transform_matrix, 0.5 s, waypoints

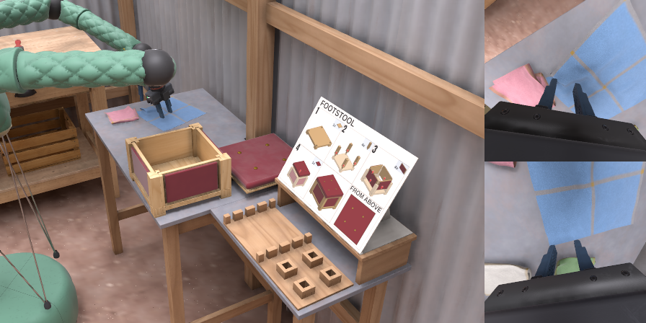R 769 -18 72, 21 1 -98, 93 31 20, 35. L 755 170 63, -1 0 -100, 77 -64 -1, 32. Base. Camera 43 -1941 1103, 42 74 -53, 87 -49 1
right matrix: -0.305 0.929 0.208 0.769 0.950 0.311 0.006 -0.018 -0.060 0.199 -0.978 0.072; gripper: 0.035
left matrix: 0.641 0.767 -0.006 0.755 0.767 -0.641 0.000 0.170 -0.004 -0.005 -1.000 0.063; gripper: 0.032
base: 0.000 0.000 0.000

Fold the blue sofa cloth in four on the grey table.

right matrix: -0.290 0.947 0.140 0.801 0.957 0.291 0.017 -0.001 -0.025 0.139 -0.990 0.076
left matrix: 0.350 0.937 -0.002 0.776 0.937 -0.350 -0.001 0.175 -0.002 -0.002 -1.000 0.069; gripper: 0.035
